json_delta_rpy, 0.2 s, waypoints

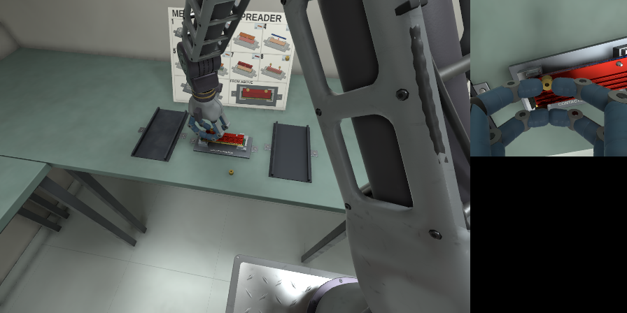R 702 359 41, -1 0 -100, -22 -98 0, 8, tips 18 -13 131, 18 11 131, -18 6 129, -18 -6 129. Camera 272 203 546, 58 10 -81, 17 -98 0

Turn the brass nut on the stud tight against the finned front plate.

{"arm": {"position": {"x": 2.6, "y": 8.6, "z": 0.0}, "rotation": {"roll": 0.0, "pitch": 0.0, "yaw": -27.9}, "grip": 0.00, "thumb": {"thumb_x": 0.0, "thumb_y": 6.8, "thumb_z": -4.1}, "index": {"index_x": 0.0, "index_y": -11.0, "index_z": -7.0}, "middle": {"middle_x": 0.0, "middle_y": -6.7, "middle_z": -3.9}, "ring": {"ring_x": 0.0, "ring_y": 6.0, "ring_z": -3.9}}}
